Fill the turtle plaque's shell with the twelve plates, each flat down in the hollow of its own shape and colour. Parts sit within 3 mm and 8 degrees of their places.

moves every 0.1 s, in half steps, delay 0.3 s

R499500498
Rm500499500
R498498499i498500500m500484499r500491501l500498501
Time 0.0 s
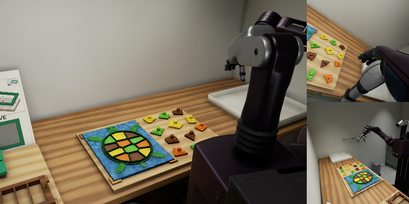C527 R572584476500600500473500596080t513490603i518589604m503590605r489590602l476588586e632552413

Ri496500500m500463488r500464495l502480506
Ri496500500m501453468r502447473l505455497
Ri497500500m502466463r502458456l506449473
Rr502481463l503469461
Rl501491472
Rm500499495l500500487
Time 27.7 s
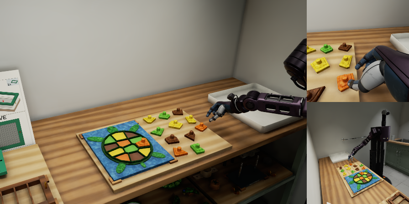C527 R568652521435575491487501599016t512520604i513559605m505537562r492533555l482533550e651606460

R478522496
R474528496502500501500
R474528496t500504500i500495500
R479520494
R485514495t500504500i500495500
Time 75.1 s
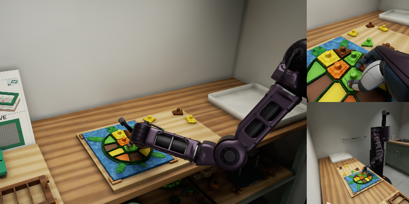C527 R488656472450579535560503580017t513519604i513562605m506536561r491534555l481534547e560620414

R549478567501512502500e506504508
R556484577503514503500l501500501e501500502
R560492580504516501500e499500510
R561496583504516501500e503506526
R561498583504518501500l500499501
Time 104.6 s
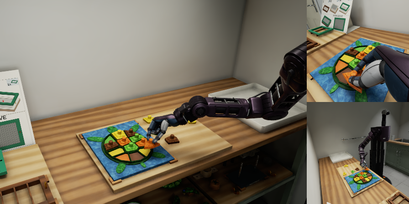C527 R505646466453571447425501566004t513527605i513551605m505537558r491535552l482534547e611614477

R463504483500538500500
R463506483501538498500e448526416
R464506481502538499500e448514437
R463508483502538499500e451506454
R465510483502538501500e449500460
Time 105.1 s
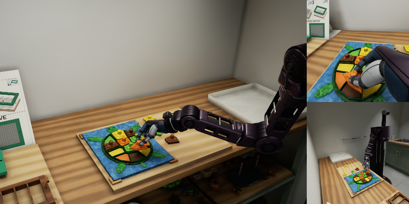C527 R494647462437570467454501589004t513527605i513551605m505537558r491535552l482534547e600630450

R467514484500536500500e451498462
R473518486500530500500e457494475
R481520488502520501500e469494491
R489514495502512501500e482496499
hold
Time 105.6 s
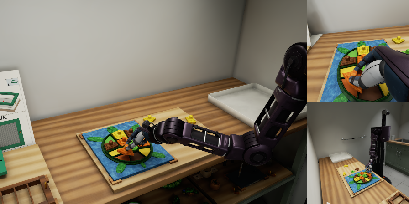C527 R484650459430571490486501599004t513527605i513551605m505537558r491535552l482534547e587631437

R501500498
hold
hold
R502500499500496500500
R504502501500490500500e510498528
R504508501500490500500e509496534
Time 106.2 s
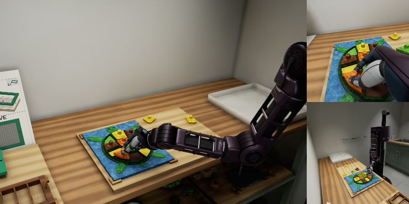C527 R482653458430571496494500600004t513527605i513551605m505537558r491535552l482534547e582631435

R502512501e505496525
R501512498e500498513
R501508498i500495499m500500499r500500499
R502504499t500503500i500498500
R502502499t500499500i500501500m500500501r500500501
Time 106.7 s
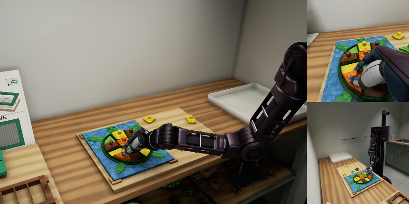C527 R483655458430571492489500599004t513527605i513551605m505537558r491535552l482534547e584630440

Rt500497500i500502500m500500501r500500501
Rt500495500i500504500
R501500498t500493499i500507499m500500501r500500501l500500501
Rt500495500i500506500m500500502r500500502
Rt500498500m500499503r500499502l500500501
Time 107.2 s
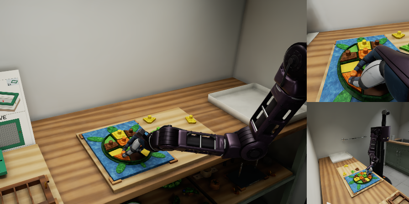C527 R483656458430571492489500599007t513525605i513553606m505537558r491534552l482534547e584630441

Rr500500502l500500501
R504490501l500500501
R509480505500502500500m500500501r500500501
R523472519501506498500l501500501
R539470537501510496500
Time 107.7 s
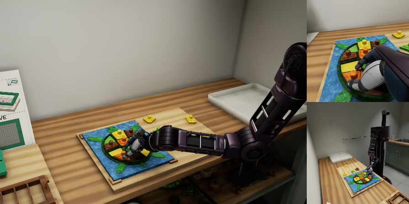C527 R483656458430571492489500599015t513520605i513559606m505536561r491534554l481534548e584630441

R553474553500516494500
R564482565500518494500l500499501e538500528
R569490570500520494500e544500521
R571496571500520494500e540504499
R573500572500520494500
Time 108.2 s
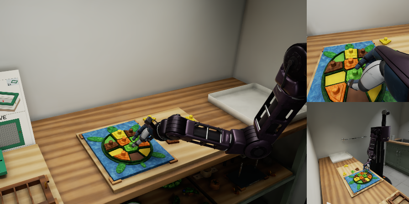C527 R492649468432573498498501600015t513520605i513559606m505536562r491534555l482534549e589631444

R573500572500520492500
R573500572500522492500
R573500572500522494500
R571498571500520494500e534492527
R570498573500520494500e529492521
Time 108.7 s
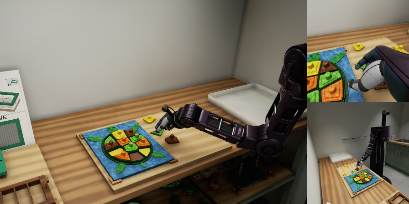C527 R512649489438578510516501599015t513520605i513559606m505536562r491534555l482533550e600631447

R570498573498520493500e518498503
R573500572498522491500
R573500572498522491500
R571500571498520493500
R569502570497520495500
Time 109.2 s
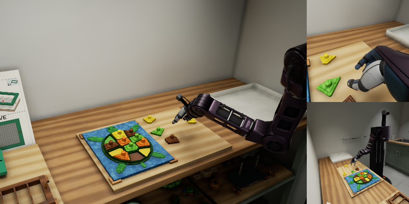C527 R532649509445581519535501594015t513520605i513559606m505536562r491534555l482533550e609629451

R564504565497518495500e517486528
R553508553500516494500e513486525
R537510538499512496500
R521506521
hold
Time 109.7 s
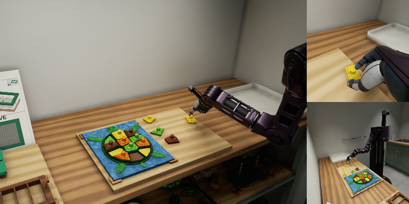C527 R551650528454585526551501586015t513520605i513559606m505536562r491534555l482533550e614627456

R501500498
hold
hold
R494508500
R488520505
R483528508
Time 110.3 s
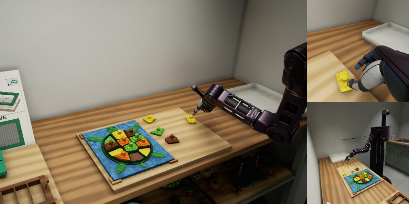C527 R555651532456586528554501584015t513520605i513559606m505536562r491534555l482533550e615625458

R483532509t500504500i500496500
R486526506t500507500i500494500
R489518503i500494500
R494510500t500506500i500493500
R498504499t500506500i500493500
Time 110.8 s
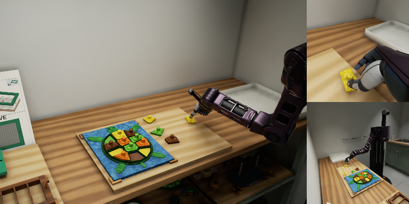C527 R552657534456586527554501584014t513520605i513559606m505536562r491534555l482533550e612626459

Rt500504500i500496500
Rt500506498i501494498m500500499
Rm500500498r500500498l501500498
Rm500500497
Rr500500497
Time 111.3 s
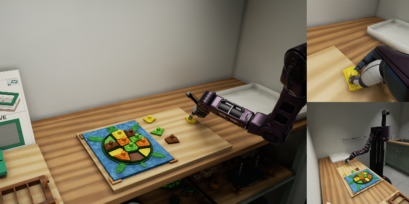C527 R551660535456585528554501584004t513527605i513551606m505536562r491534555l482533550e610626459

R499490498m500500498l500500498
R497476495
R491460489501494498500e507494512
R480450482501486498500e512492516
R469452472500476500500e511492514
R459458461500470500500e511492512
R453466455500464500500
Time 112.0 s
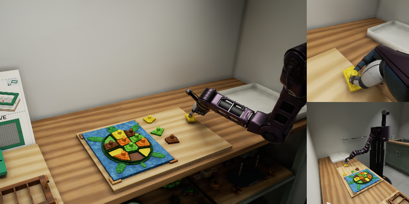C527 R550655534456586527553500585004t513527605i513551606m505537559r492534552l482533547e610626460

R450478456500464500500
R449488456499462502500
R449496454499462502500
R449498454500462500500e503490518
R449498454500462500500e500488521
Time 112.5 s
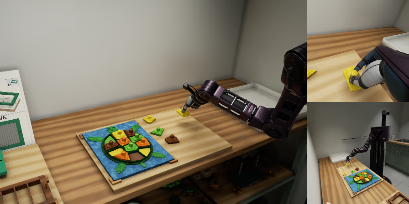C527 R539645524451586514527500596004t513527605i513551606m505537559r492534552l482533547e613624463

R449498454500462500500e496488522
R449500454500462500500e492488521
R449500454500462500500e487486523
R449498454499462502500e484484525
R451498454498464501500e482484526
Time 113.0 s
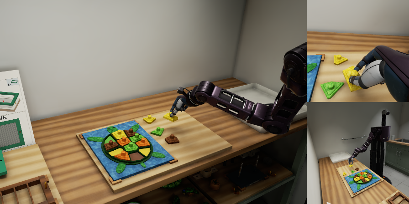C527 R525645512449586496492500600004t513527605i513551606m505537559r492534552l482533547e613621467

R451498454500464500500e475482528
R447498455500462500500
R447498455500462500500
R449498454500464500500
R449498454499462502500
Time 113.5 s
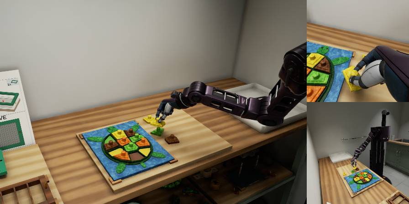C527 R511645499453586479459500591004t513527605i513551606m505537559r492534552l482533547e608617474

R449498454499462502500
R447498453500462500500
R447498453500464500500
R447498455500464500500
R447500453500462500500
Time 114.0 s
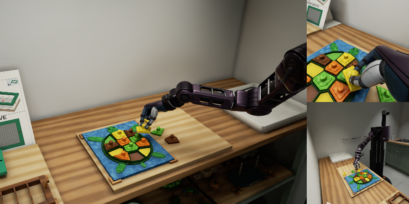C527 R497645487463586464429500571004t513527605i513551606m505537559r492534552l482533547e598611480

R447504453498462499500
R450510456498464499500
R452518459499468502500
R462524466501474502500
R476530474500482500500
